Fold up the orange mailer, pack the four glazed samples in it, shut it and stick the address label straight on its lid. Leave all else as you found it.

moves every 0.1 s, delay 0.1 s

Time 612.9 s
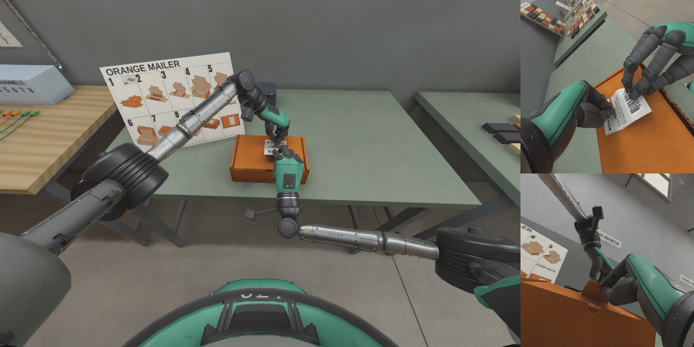C553 R513598341489528595511405529000t515539623i521549625m504552625r488545621l473549609e593584264 L515602359501600500400501497000t513449621i522452625m502451624r487449622l473447609e442563295 E500548

Rt500502499m500499500
Rt500499500i500501500m500501500r500501500l500501500
Rt500498500i500501500m500501500r500502500l500502500
Rt500498500i500502501m500502500r500503500l500503500
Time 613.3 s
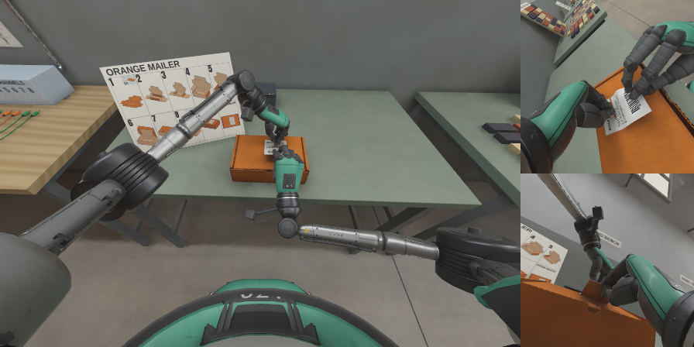C553 R513598341489528595511405529000t515538624i521549625m504552625r488545621l473549609e593584264 L515602359501600500400501497000t513449621i522452625m502451624r487449622l473447609e442563295 E500548

Rt500498500i500506502m500503500r500503500l500503500
Rt500494500i500510501m500508500r500508500l500506500
Rt500487500i500515500m500512500r500519502l499514500
Rt500485500i500513500r500516501l499514500
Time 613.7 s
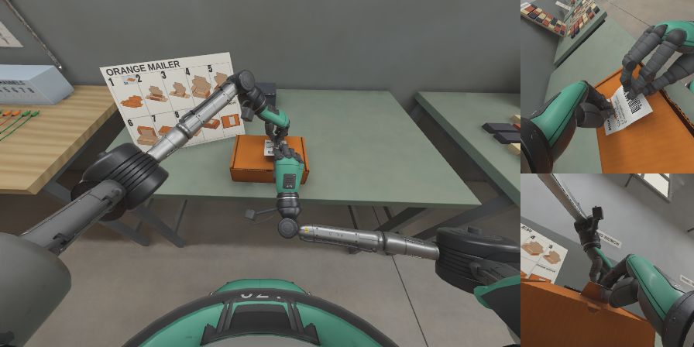C553 R513598341489528595511405529009t515533624i521556626m504558625r488552621l473555609e593584264 L515602360501600500400501497000t513449621i522452625m502451624r487449622l473447609e442563295 E500548

Rt500487500i500508499r499511500l500510500
Rt501492500l500505500
hold
R500500500t501498501
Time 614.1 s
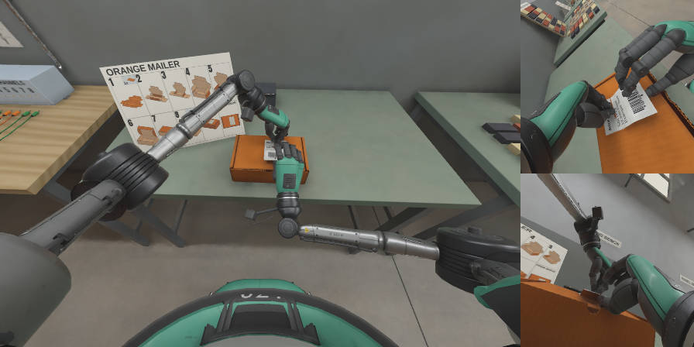C553 R513598341489527596511405529031t514520623i521566625m504566625r487566622l472568609e593584264 L515602359501600500400501497000t513449621i522452625m502451624r487449622l473447609e442563295 E500548

R500499499
R500498498t502500501
R500498498t502502500
R499498498t502503500
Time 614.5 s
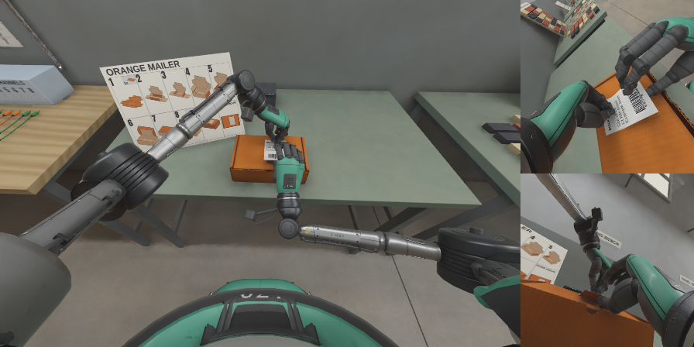C553 R514598340489528595511405529032t515519625i521566625m504566625r487567622l472568609e594583264 L515602359501600500400501497000t513449621i522452625m502451624r487449622l473447609e442563295 E500548

R499498496t501503500
R499498495t501504500
R499498493t501505500
R499497491t502505499e502498500
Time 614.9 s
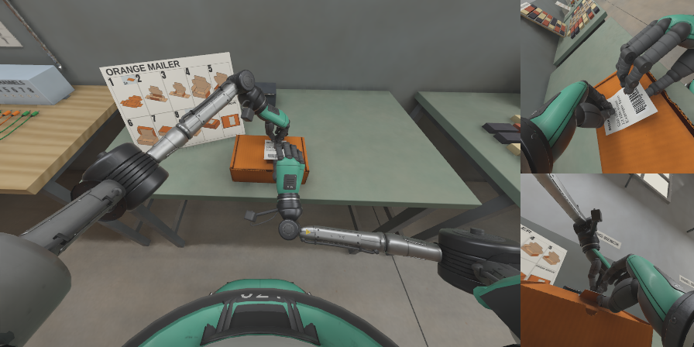C553 R514597339489527596511405529031t515520625i521566625m504566625r487567622l472568609e594583263 L515602359501600500400501498000t513449621i522452625m502451624r487449622l473447609e442563295 E500548

R499497488t502506499
R501497488
R503496488t501506499
R506495489
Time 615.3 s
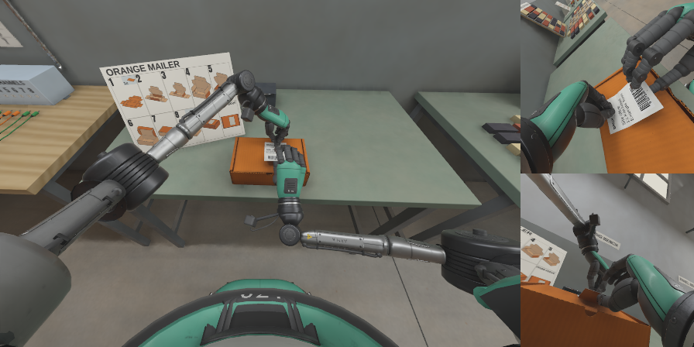C553 R514596336489527596511405528028t515523625i521566625m504566625r487567622l472568609e595583263 L515602359501600500400501498000t513449621i522452625m502451624r487449622l473447609e442563295 E500548

R510494490
R514492490
R521490491 L498505500
R527488491
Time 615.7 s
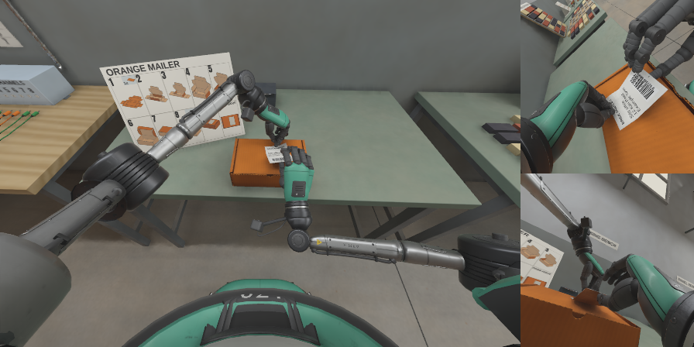C553 R519594332489528595511405529027t516524625i521566625m504566625r487567622l472568609e600581260 L515602359501600500400501498000t513449621i522452624m502451624r487449622l473447609e442563295 E500548

R530488493t500503499
R532489496e525477489
R537489499t499500499e526472487 L498505500
R543488500t499499500e528467482
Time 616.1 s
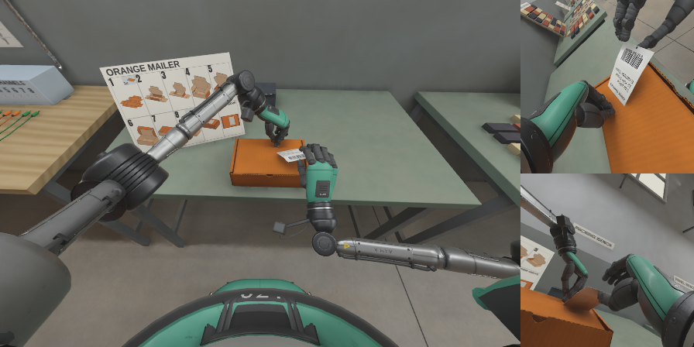C553 R532589329489528595511405529024t516527624i521566625m504566625r487567622l472568609e610573255 L515602359501600500400501498000t513449621i522452624m502451624r487449622l473447609e442563295 E500548

R546487499t499498500 L498506500
R541488499t499498501
R524492500t499498500
Rt500498500
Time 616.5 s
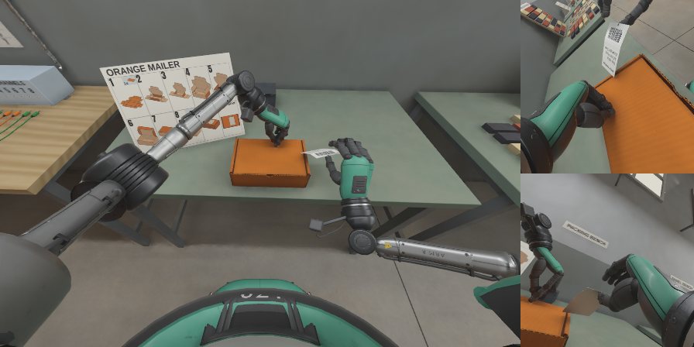C553 R550584329489528595511405529026t515525624i521566625m504566625r487567622l472568609e621558246 L514602359501600501400501498000t513449621i522452624m502451624r487449622l473447609e442564295 E500548

R500500501t500498500
Rt500499501
hold
hold
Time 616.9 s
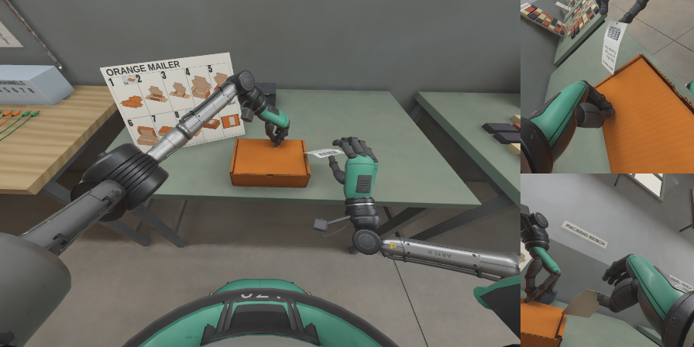C553 R550583329489528595511405529028t515523624i521566625m504566625r487567622l472568609e622557245 L515602359501600501400501498000t513449621i522452624m502451624r487449622l473447609e442564295 E500548

R500501501
Rt501500500
hold
hold
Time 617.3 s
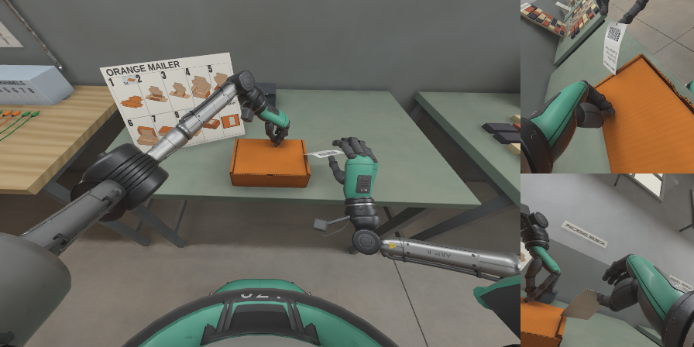C553 R550584329489528595511405529027t515524625i521566625m504566625r487567622l472568609e622557245 L515602359501600501400501498000t513449621i522452624m502451624r487449622l473447609e442564295 E500548

hold
hold
hold
R499496501 L498495500
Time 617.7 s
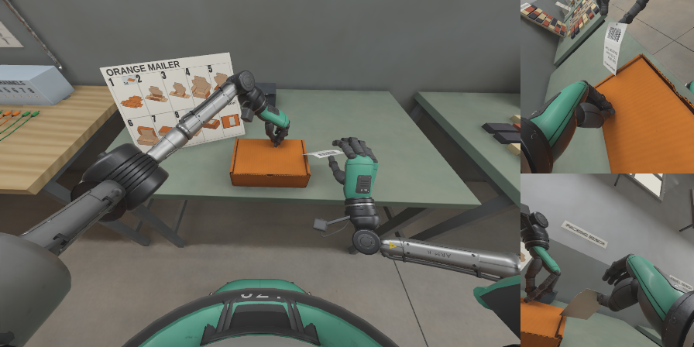C553 R550584329489528595511405529027t515524625i521566625m504566625r487567622l472568609e622557245 L515602359501600501400501498000t513449621i522452624m502451624r487449622l473447609e442564295 E500548

R498492502 L498484501
R495491502 L497475502500499501500
R491493502t499500500 L496473501500498501500m503508496
R483496506501502500500 L495477501499498500500
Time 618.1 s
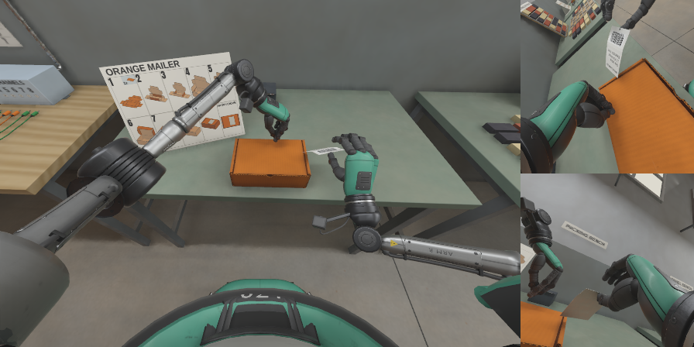C553 R549581329489528595511405529028t515524625i521566625m504566625r487567622l472568609e622556245 L513595359499600500400499497000t513449621i522452625m502451625r487449622l473447609e441561295 E500548

R476499510501505500500 L494481502499498500500
R469501514500507500500 L494487502m501509495
R466503516500509500500e467534530 L495490502
R465503515501509500500e463532530 L496493501
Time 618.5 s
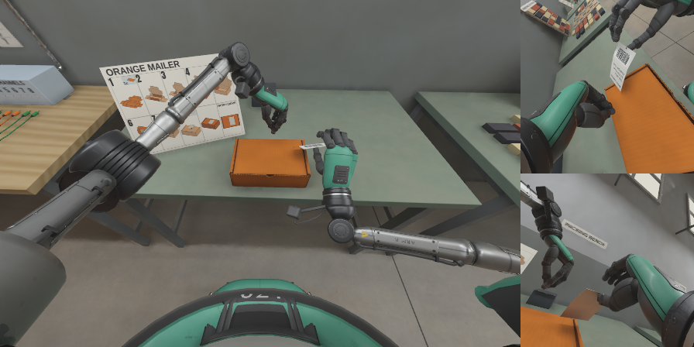C553 R538581334497527596513405527028t514524625i521566625m504566625r487567622l472568609e615566252 L511588360499600499400499494000t514449621i522452625m505450625r487449622l473447609e440558297 E500548

R466503513501508500500e461529526 L496495500
R466502510500508500500e460526521 L497497500
R466502507500507500500e460522518
R469503505500506500500 L500500500
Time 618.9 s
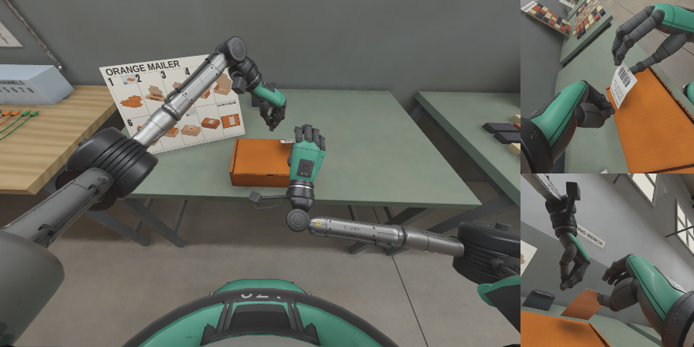C553 R524582340509526596517404524028t514524625i521566625m504566625r487567622l472568609e599579264 L510586361499600499400499494000t514449621i522452625m505450625r487449622l473447609e439557297 E500548

R475504503500505500500t501500499 L501502499
R483508502500503500500 L502506498
R490513499500502500500t501500500 L503509496
R496516494 L504512494
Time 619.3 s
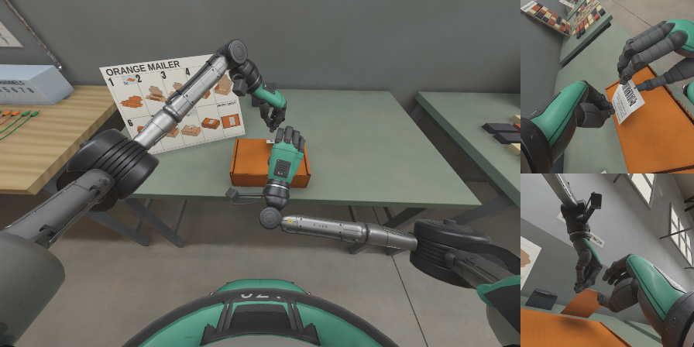C553 R515585341515525596518404523027t515524624i521566625m504566625r487567622l472568609e586585268 L510588360499600499400499494000t514449621i522452625m505450625r487449622l473447609e439558297 E500548

R499516490 L505513492
R499515489 L506514491
R499514491 L505515492
R500513494 L503516493
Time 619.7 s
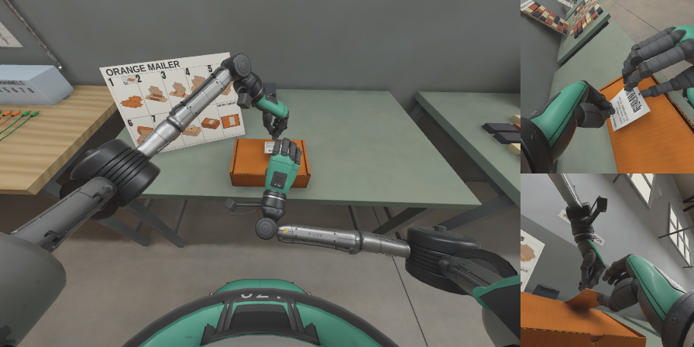C553 R514591337516525595518404522027t515524625i521566625m504566625r487567622l472568609e583588266 L512594357499600499400499494000t514449621i522452625m505450625r487449622l473447609e438562295 E500548

R500512496e499501499 L502514494
R500507497t499500500 L502508496
R500502499
hold
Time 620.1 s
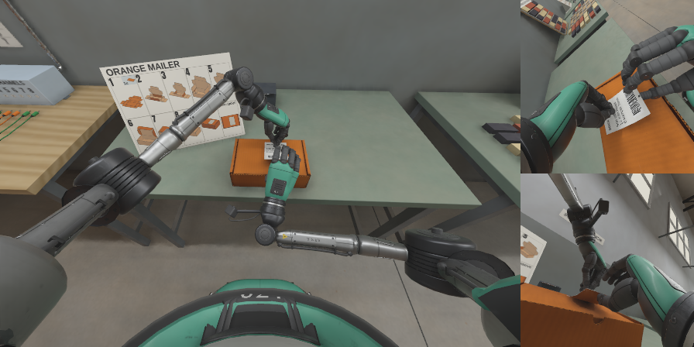C553 R514595336516525595518404522027t515524624i521566625m504566625r487567622l472568609e583589265 L513598355499600499400499494000t514449621i522452625m505450625r487449622l473447609e438565293 E500548

hold
hold
Rt500501500
hold
R500499499
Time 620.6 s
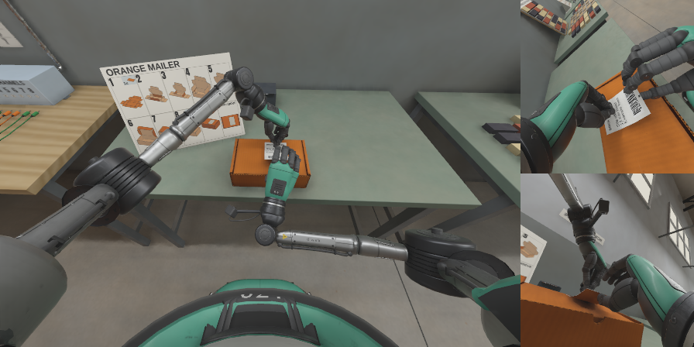C553 R514596336516525595518404523027t515524624i521566625m504566625r487567622l472568609e583589265 L513598355499600499400499494000t514449621i522452625m505450625r487449622l473447609e438565293 E500548

hold
hold
Rt500499500
hold
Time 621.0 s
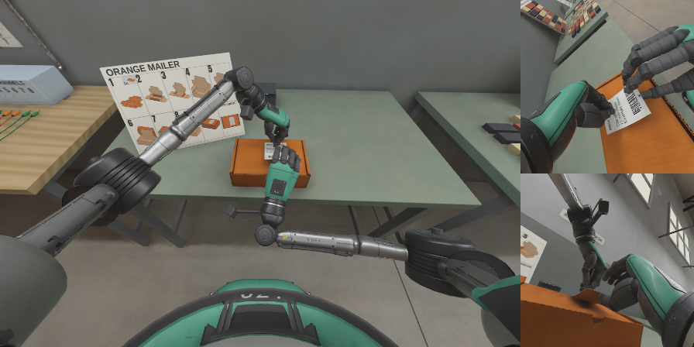C553 R514595336516525595518404523027t515524624i521566625m504566625r487567622l472568609e583589265 L513598355499600499400499494000t514449621i522452625m505450625r487449622l473447609e438565293 E500548

L499504500
L499511501
L499516501
L500515500
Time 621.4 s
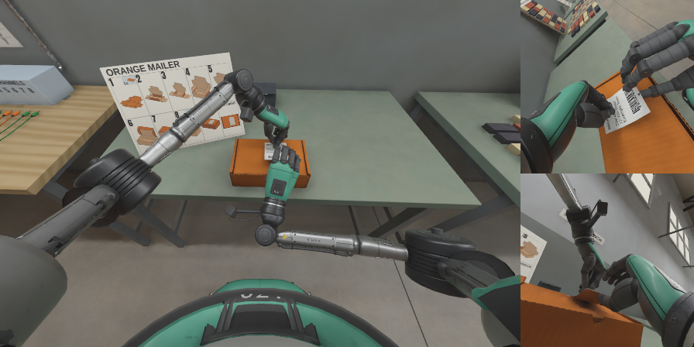C553 R514595336516525595518404523027t515524624i521566625m504566625r487567622l472568609e583589265 L513601355499600499400499494000t514449621i522452625m505450625r487449622l473447609e438566293 E500548

Rt501501500 L499513499
L499511499
L499509500
L499508500
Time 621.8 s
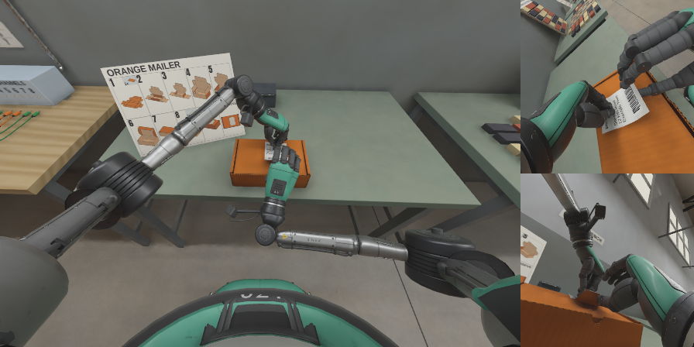C553 R514596336516525595518404522030t515521625i521566625m504566625r487567622l472568609e583589266 L514603356500600500400500494000t514449621i522453624m505450624r487449622l473447609e438567293 E500548

Rt500503499
L498507500
Rt500503499
Rt500503500 L499507500
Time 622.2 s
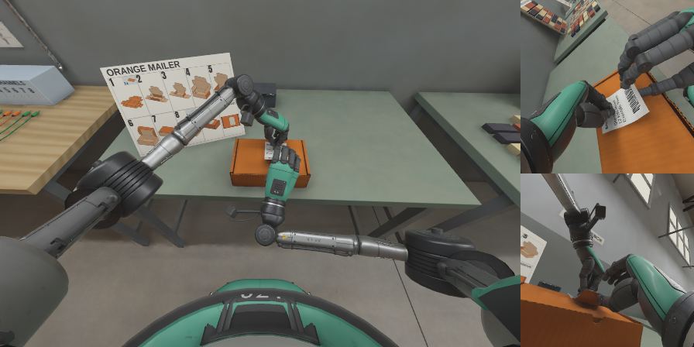C553 R514595336516525595518404522029t515522624i521566625m504566625r487567622l472568609e583589266 L514602355500600500400500494000t514449621i522453624m505450624r487449622l473447609e438567293 E500548

Rt500503500
Rt500502500
hold
Rt500501500
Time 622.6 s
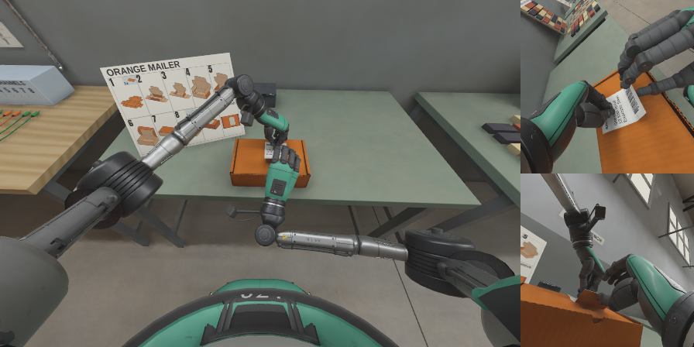C553 R514595336516525595518404522026t515525624i521566625m504566625r487567622l472568609e583589266 L514602355500600500400500494000t514449621i522453624m505450624r487449622l473447609e438567293 E500548

Rt500502500
R501500498
R500499493 L499506500
R500499490
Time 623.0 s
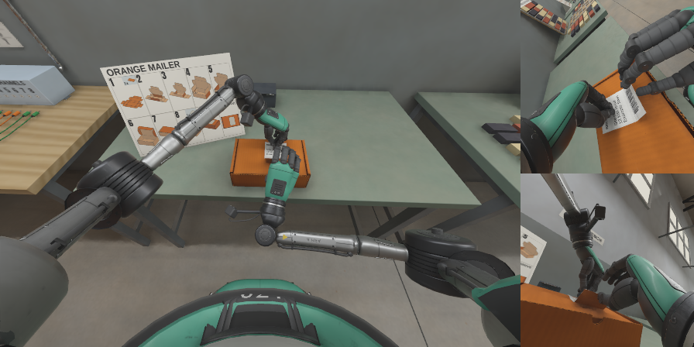C553 R514595335516525595518404522024t515527624i521566625m504566625r487567622l472568609e583589265 L514603355500600500400500494000t514449621i522453624m505450624r487449622l473447609e438567293 E500548

R502498490
R504497491 L499507500
R507496493
R512493495
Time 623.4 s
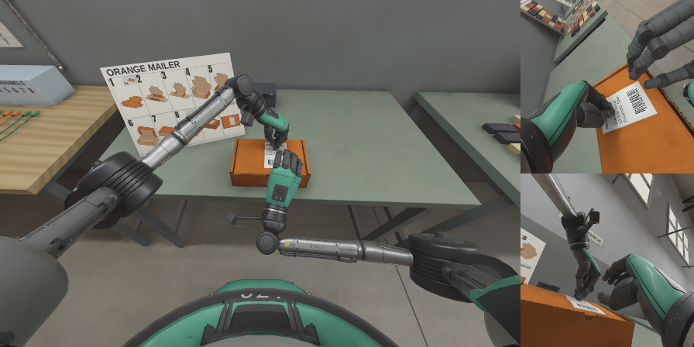C553 R515594331516525595518404522024t515527624i521566625m504566625r487567622l472568609e585589264 L514603355500600500400500494000t514449621i522453624m505450624r487449622l473447609e438567293 E500548

R518491497
R525489499
R530489500e528484495
R533490500e530481494
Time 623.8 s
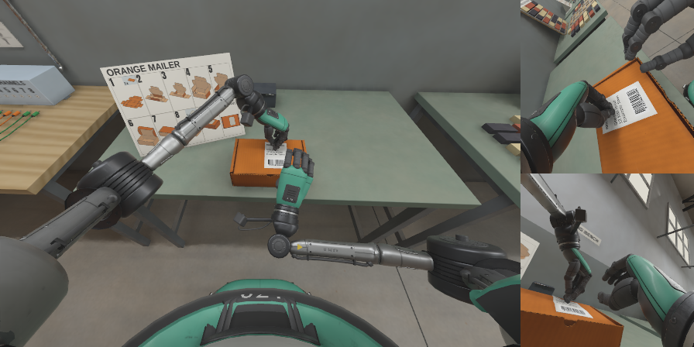C553 R522590329516526595518404523024t515527624i521566625m504566625r487567622l472568609e592586261 L514603355500600500400500494000t514449621i522453624m505450624r487449622l473447609e438567293 E500548

R535492501e530480491
R539492502501500500500
R544491502
R548491502
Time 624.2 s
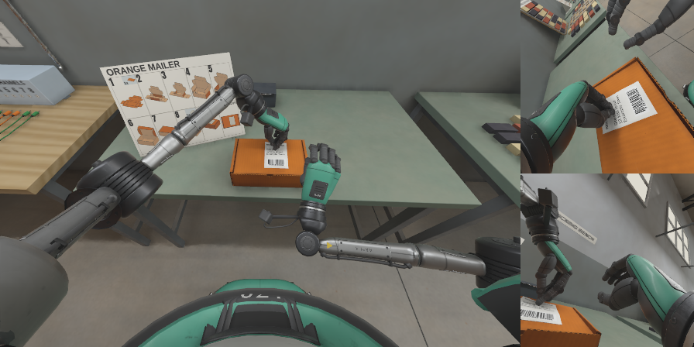C553 R537586329515525596518404522024t515527624i521566625m504566625r487567622l472568609e605577257 L514602355500600500400500494000t514449621i522453624m505450624r487449622l473447609e438567293 E500548

R549491503
R538494502
R518497501
R504499501
